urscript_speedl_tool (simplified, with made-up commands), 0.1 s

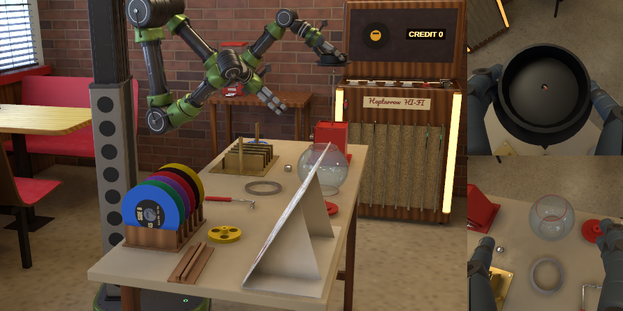R 147 378 1877, 74 67 3, 3 0 -100, 126, tips 0 -75 145, 12 75 146, -12 74 146. L 385 255 2221, 69 66 30, 39 1 -92, 104, tips 0 60 146, 12 -58 147, -12 -66 147. Base. Camera 690, 0 28 96, 100 2 0

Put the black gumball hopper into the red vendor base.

right: speedl(in_tool([0.000, 0.000, 0.000, 0.00, 0.00, 0.00]), a=5)
right: rq_move(0)
right: set_thumb([0.000, 0.000, 0.000])
right: set_index([0.000, 0.000, 0.000])
right: set_middle([0.000, 0.000, 0.000])
left: speedl(in_tool([0.000, 0.000, 0.000, 0.00, 0.00, 0.00]), a=5)
left: rq_move(74)
left: set_thumb([0.000, 0.000, 0.000])
left: set_index([0.000, 0.000, 0.000])
left: set_middle([0.000, 0.000, 0.000])
set_base([0.000, 0.000, 0.00])
